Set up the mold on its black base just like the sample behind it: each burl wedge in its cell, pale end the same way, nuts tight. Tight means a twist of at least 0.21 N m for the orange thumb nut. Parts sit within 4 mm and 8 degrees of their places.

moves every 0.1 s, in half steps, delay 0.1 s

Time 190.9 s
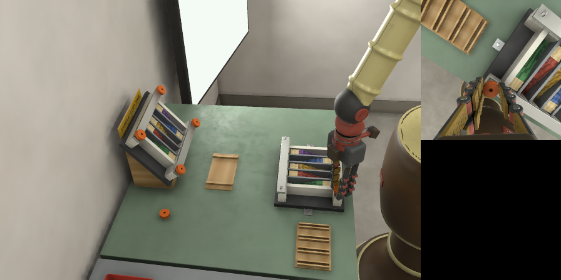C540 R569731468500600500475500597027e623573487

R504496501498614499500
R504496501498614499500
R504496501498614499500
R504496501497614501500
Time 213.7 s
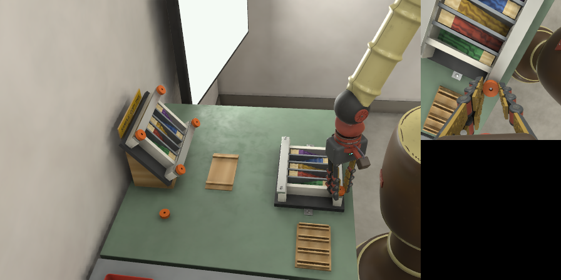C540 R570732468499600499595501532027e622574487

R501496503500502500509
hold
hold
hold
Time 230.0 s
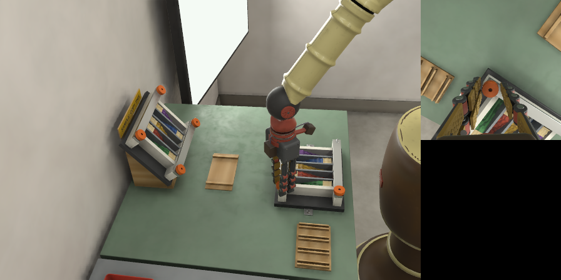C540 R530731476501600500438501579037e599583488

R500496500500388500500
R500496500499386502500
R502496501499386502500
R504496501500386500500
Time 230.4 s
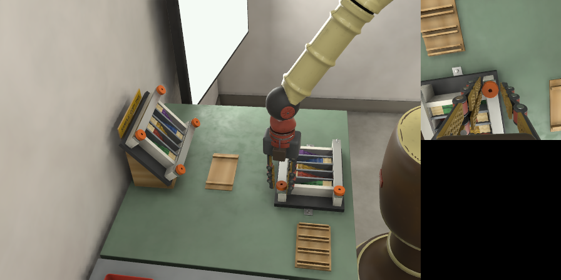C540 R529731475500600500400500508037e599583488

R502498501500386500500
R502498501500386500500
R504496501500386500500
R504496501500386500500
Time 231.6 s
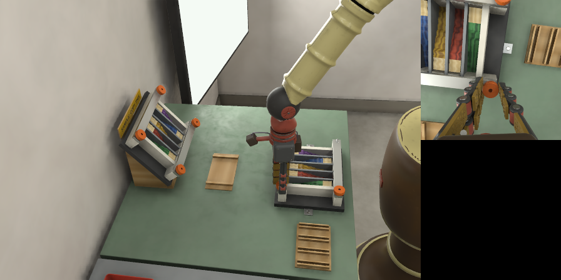C540 R530731474500600500499500400028e599583488

hold
R502496501500502500495
hold
hold
R502496501500548500500
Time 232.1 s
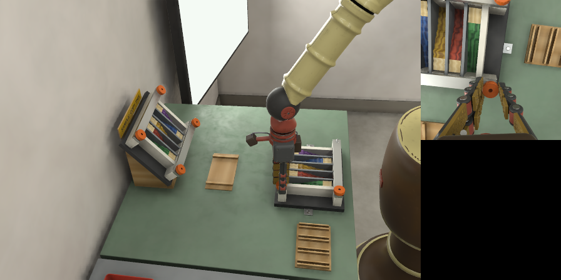C540 R530731474500600500498500400027e599583488

R501496503500598500500
R501496503500622500500
R501496503500622500500
R501496503500622500500
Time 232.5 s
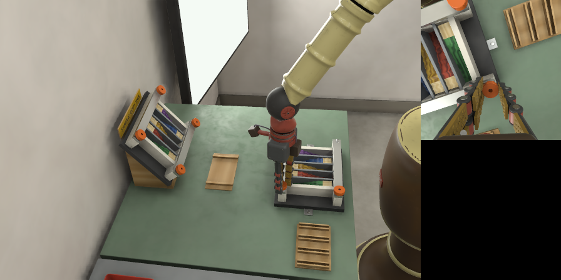C540 R530731474500600500445500416027e599583488

R501496503500624500500
R501496503500624500500
R503494503500622500500
R503494503500622500500
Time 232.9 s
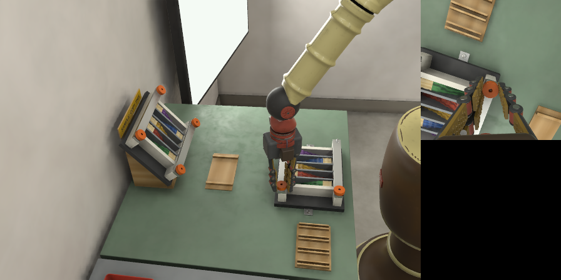C540 R529731475500600500400500501027e599583488

R503494503500624500500
R503494503500624500500
R503494503500622500500
R504494501500622500500
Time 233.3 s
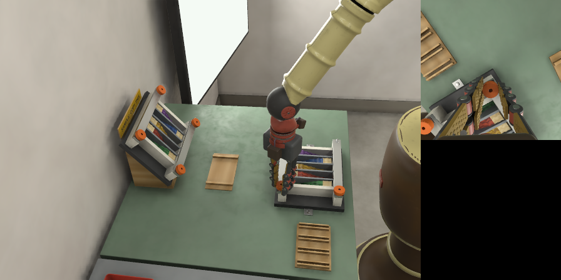C540 R530731475500600500439500579027e599583488

R504494501500622500500
R504494501500624500500
R504494501500624500500
R504494501498622499500
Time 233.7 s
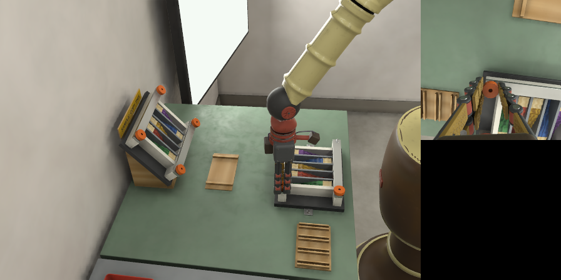C540 R530731475500600500523500597027e599583488

R504494500498622499500
R503494499500624500500
R503496499500624500500
R503496499500622500500
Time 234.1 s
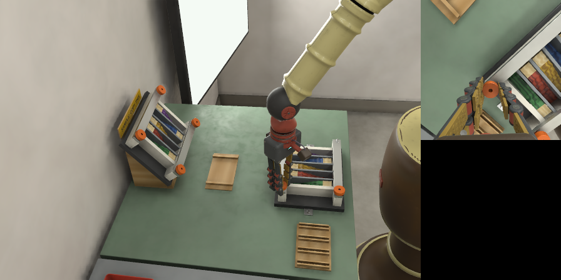C540 R531732475500600500585500553027e599583488

R503496499500622500500
R503496499500624500500
R503496499500624500500
R502496501500622500500
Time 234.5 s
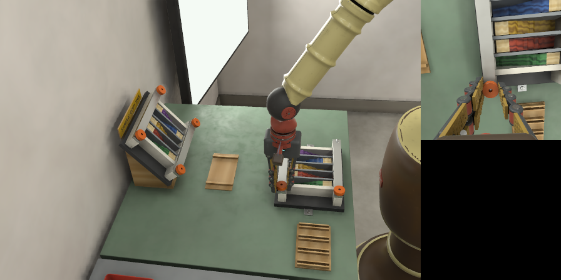C540 R531732474500600500590500457027e599583488

R502496501500616500515
R500496500500584500509
R500496500500546500500
R500496500499518502500
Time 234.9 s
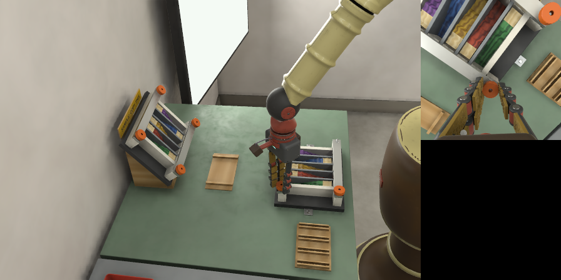C540 R530732474500600500540500409027e599583488

hold
hold
R503496503
hold
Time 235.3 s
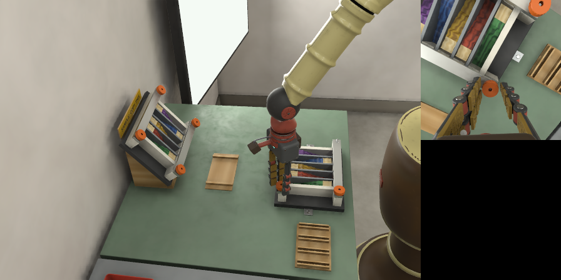C540 R530732474499600500536500407036e599583488

hold
hold
R502498501500454500500
R504498501500408500500
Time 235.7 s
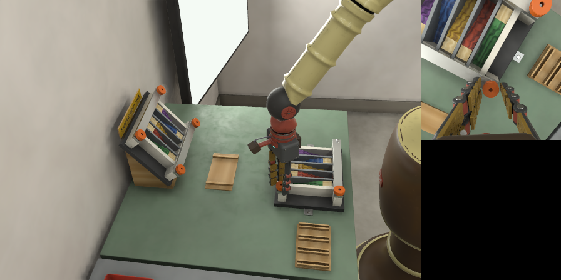C540 R530732474499600500547500412036e599583488

R504496501500386500500
R504496501500386500500
R502496501500386500500
R502496501500386500500
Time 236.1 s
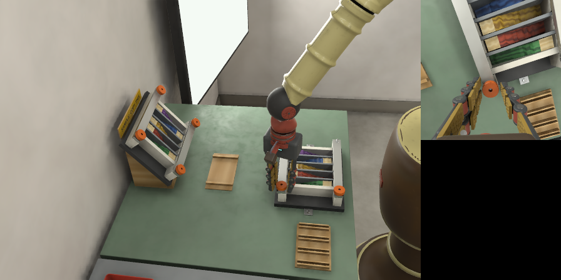C540 R531732474499600500594500465036e599583488

R502496501500386500500
R502498501500386500500
R502498501500386500500
R501496503500386500500
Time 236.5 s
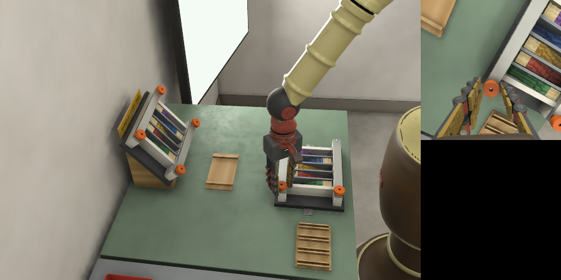C540 R531732475500600500584500555036e599583488

R501496503500386500500
R501496503500386500500
R501496503500386500500
R501496503500386500500
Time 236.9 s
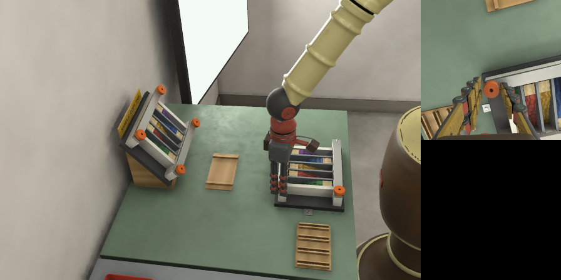C540 R530731475500600500516500599036e599583488

R502496501500386500500
R502496501500386500500
R502496501500386500500
R502498501500388500500
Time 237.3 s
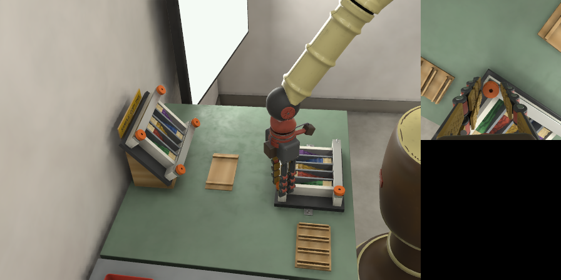C540 R530731475501600500446500584036e599583488

R502498501500388500500
R502498501500386500500
R502498501500386500500
R504498501500386500500
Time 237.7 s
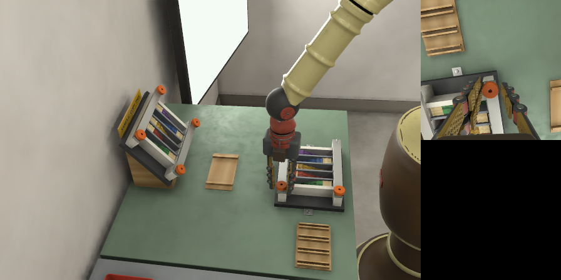C540 R529732475501600501400501508036e599583487

R504496501500386500500
R504496501500386500500
R504496501500386500500
R504496501498386499500
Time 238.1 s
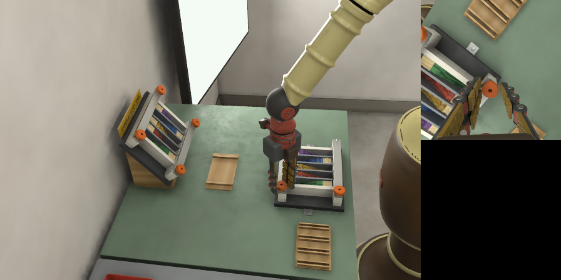C540 R530732474500600501427501432036e599583487

R504496501498386499500
R501496503499392502488
R501496503499422502500
R502496501500458500500
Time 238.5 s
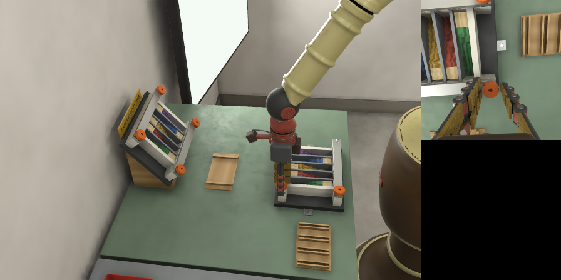C540 R530732474499600500491500400036e599583488

R502496501500484500500
R502498501500494500500
hold
hold
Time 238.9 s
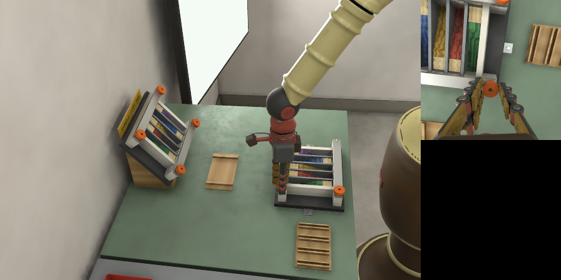C540 R530732474500600501499501400028e599583488

R502496501500502500494
hold
hold
R502496501500548500500
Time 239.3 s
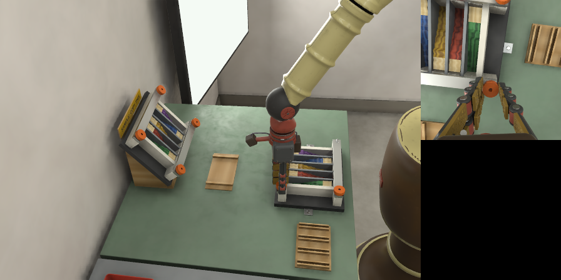C540 R530732474500600501499501400027e599583488

R502496501500598500500
R502496501500622500500
R503496499500624500500
R503496499500624500500
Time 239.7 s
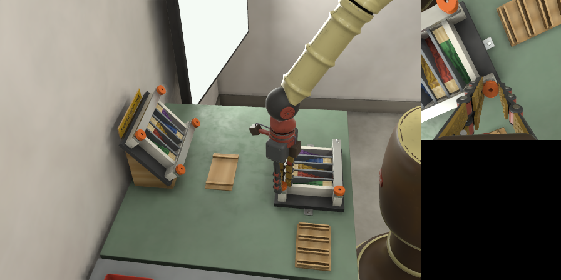C540 R530732475500600501429501430027e599583488

R503496499500624500500
R503496499500624500500
R503496499500624500500
R503496499500624500500
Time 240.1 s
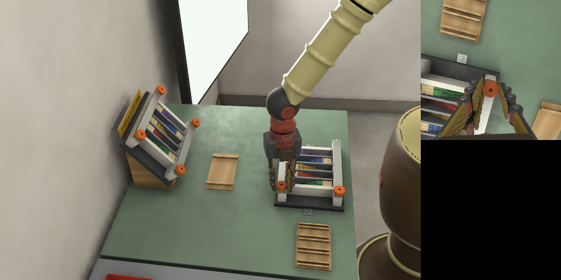C540 R530732475501600501401501511027e599583488

R502496501500624500500
R502496501500624500500
R502496501499624502500
R502496501499624502500
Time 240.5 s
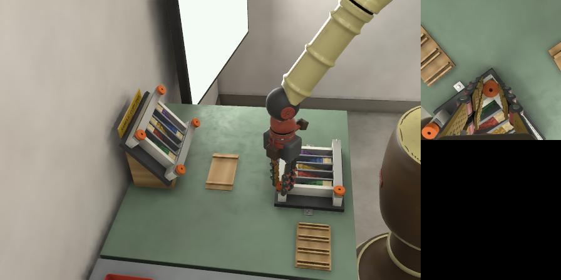C540 R530732475501600500438501578027e599583488

R502496501500624500500
R500496500500624500500
R500496500500624500500
R500496500500622500500
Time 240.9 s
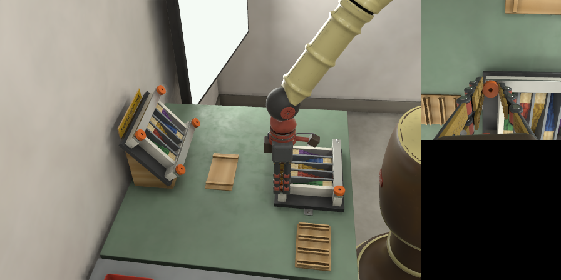C540 R531732475501600499523500597027e599583488

R500496500500622500500
R502496501500622500500
R502496501500624500500
R502496501500624500500
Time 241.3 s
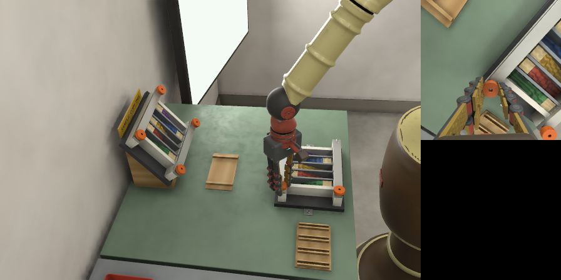C540 R531732475500600499594500533027e599583488

R502496501500622500500
R502496501500622500500
R502496501500624500500
R502496501500624500500
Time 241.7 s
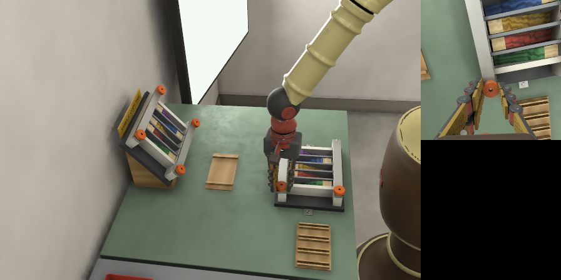C540 R531732474499600499585500447027e599583488

R501496503500616500514
R501496503500582500509
R501496503500544500500
R502496501500518500500
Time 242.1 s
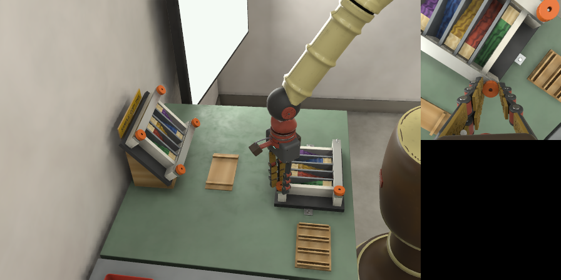C540 R530732474499600500539500408029e599583488

hold
hold
hold
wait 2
R503496503500450500500
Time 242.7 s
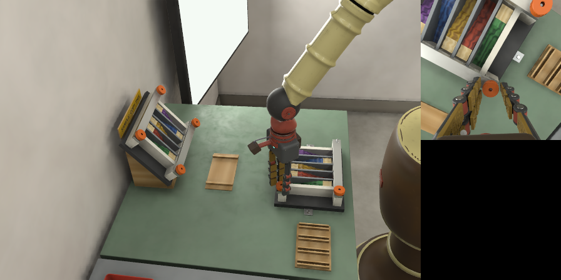C540 R530732474499600500537501407037e599583488

R503496503500402500500
R503496503500380500500
R504496501500378500500
R502496501500376500500
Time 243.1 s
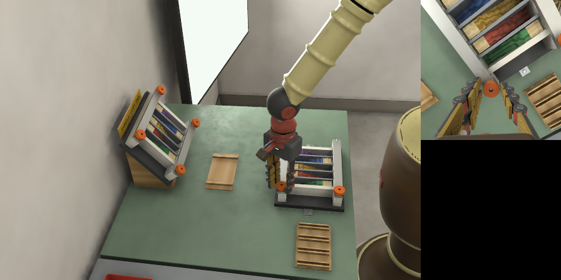C540 R530732474499600500581501441036e599583488

R502496501500376500500
R501498503500378500500
R501498503500378500500
R502496501500378500500
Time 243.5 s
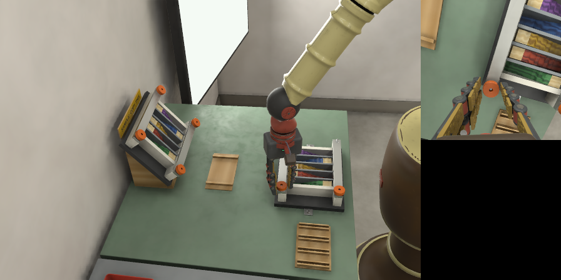C540 R531732475500600499593500537036e599583488

R502496501500376500500
R502498501500376500500
R503498503500378500500
R503496503500378500500
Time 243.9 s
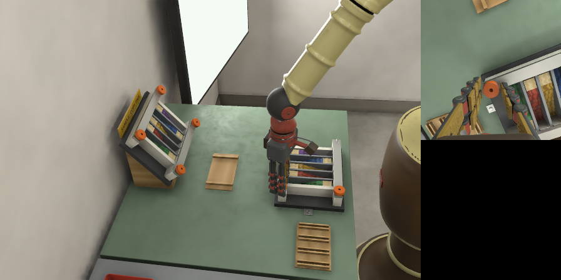C540 R530732475500600500529500596036e599583488

R502496501500378500500
R502496501500378500500
R500498500500378500500
R501498503500376500500
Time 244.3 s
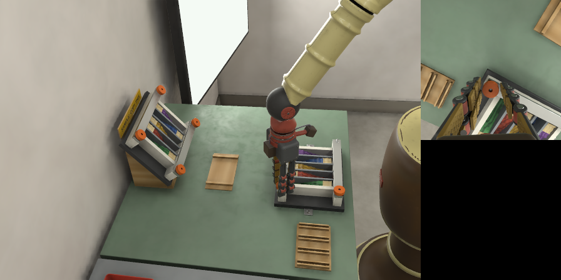C540 R530732475501600500444500583036e599583488

R502498501500376500500
R504496501500378500500
R504496500500378500500
R502496501500378500500
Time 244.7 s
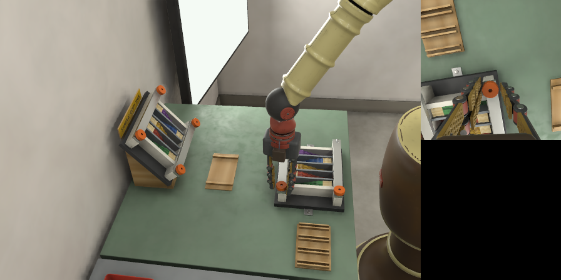C540 R529732475501600501400501508036e599583488

R501496503499378502500
R501496503499378502500
R503498503500376500500
R504498501500376500500
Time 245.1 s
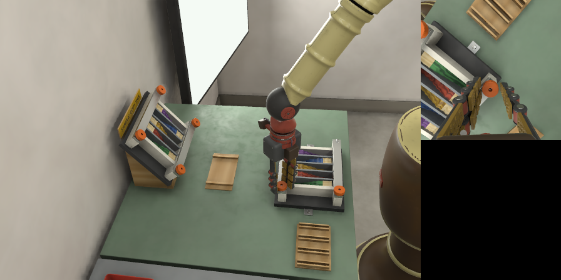C540 R529732475500600501431500428036e599583488

R502496501500384500488
R502496501500418500500
R502496501500456500500
R504498501500482500500
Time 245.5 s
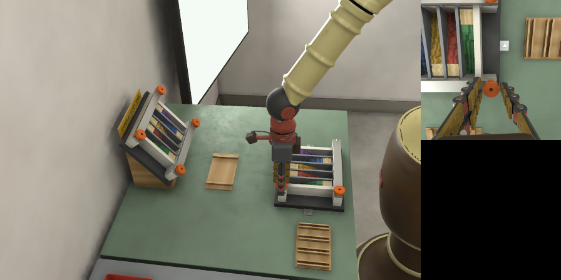C540 R530732474500600501494501400036e599583488

hold
hold
R501496503500500500494
hold
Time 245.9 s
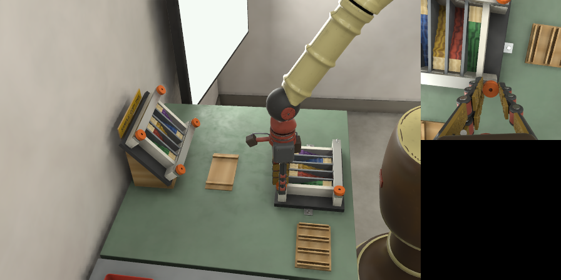C540 R530732474499600501499501400027e599583488

hold
R503496503500546500500
R503496503500594500500
R504496501500614500500
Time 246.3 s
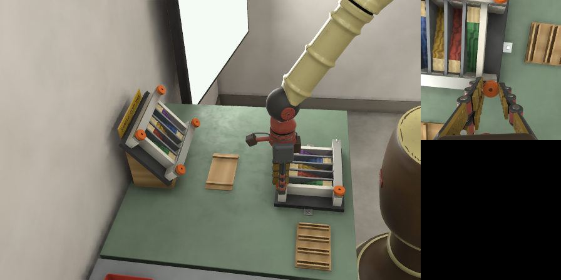C540 R530732474500600501478501402027e599583488

R502496501499616502500
R502494501499614502500
R502494501500614500500
R502494501500614500500
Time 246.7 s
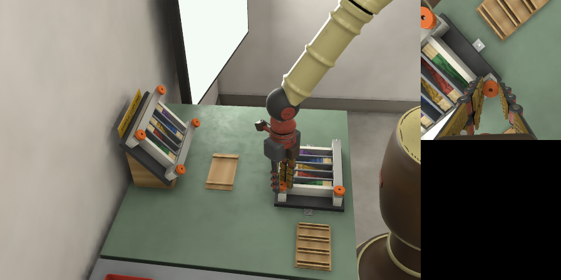C540 R529732475500600501413501451027e599583488

R502496501499614502500
R502496501499614502500
R502496501500614500500
R502496501500614500500
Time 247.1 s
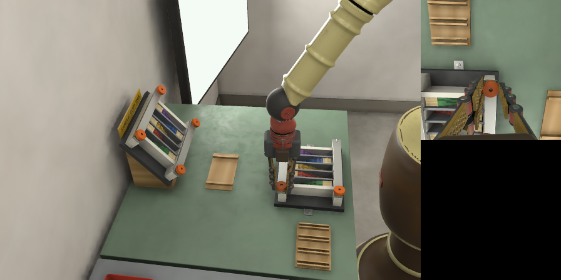C540 R530732475501600501405501531027e599583488

R502496501500614500500
R501494503500614500500
R501494503500614500500
R501494503500614500500
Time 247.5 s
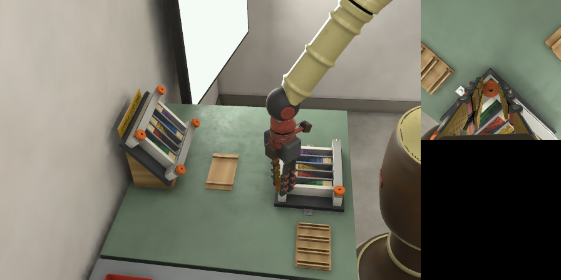C540 R530732476501600500458501591027e599583488

R501496503500614500500
R501496503500614500500
R501496503502614501500
R501496503502614501500
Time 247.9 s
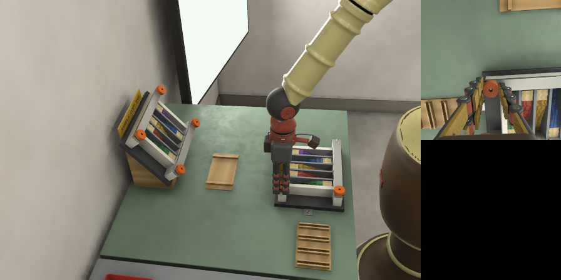C540 R531732475501600499539501592027e599583488

R501496503500614500500
R501496503500614500500
R501494503500614500500
R501494503502614501500
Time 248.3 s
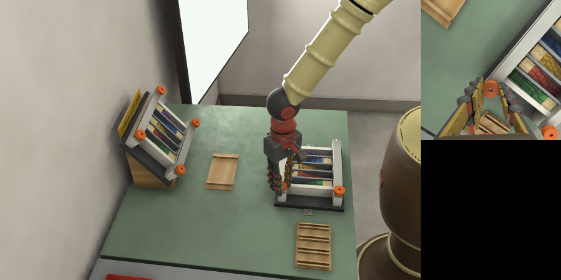C540 R531732475500600499594501533027e599583488

R501494503500614500500
R501494503500614500500e496508499
R501496503500614500500
R501496503501614498500
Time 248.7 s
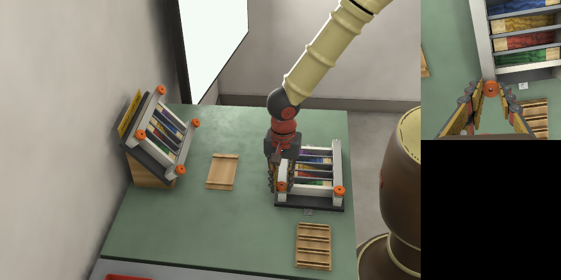C540 R531732474499600499588500453027e599584488

R501494503501608498514
R501494503500578500510
R501494503500544500500
R501494503500518500500
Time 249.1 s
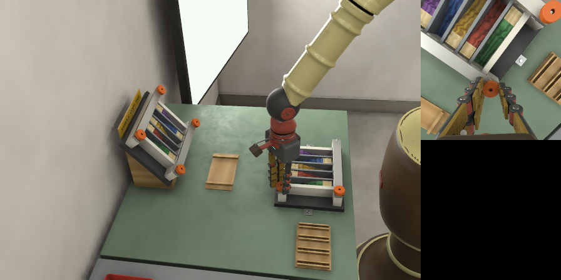C540 R530732474499600500541500409028e599584488

hold
hold
hold
hold
